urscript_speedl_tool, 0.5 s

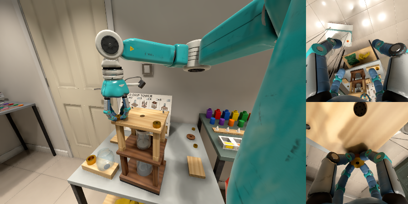R -121 167 319, -1 100 0, -42 0 -91, 18, tips 0 -15 122, 16 0 122, 0 17 122, -15 0 122. L -383 -42 -189, 0 100 0, -98 0 -18, 77, tips 0 45 123, 45 0 123, 0 -46 123, -46 0 123. Base. Head -50 20. Camera 485, 0 34 94, 100 0 0

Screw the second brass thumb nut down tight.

speedl(in_tool([0.000, 0.000, 0.000, 0.00, 0.00, 0.01]), a=5) # right
rq_move(210) # right
set_thumb([0.000, -0.066, 0.048]) # right
set_index([0.087, 0.000, 0.075]) # right
set_middle([0.000, 0.085, 0.076]) # right
set_ring([-0.086, 0.000, 0.076]) # right
speedl(in_tool([0.000, 0.000, 0.000, 0.00, 0.00, 0.00]), a=5) # left
rq_move(98) # left
set_thumb([0.000, 0.000, 0.000]) # left
set_index([0.000, 0.000, 0.000]) # left
set_middle([0.000, 0.000, 0.000]) # left
set_ring([0.000, 0.000, 0.000]) # left
set_base([0.000, 0.000, 0.000])
set_head([0.00, 0.00])
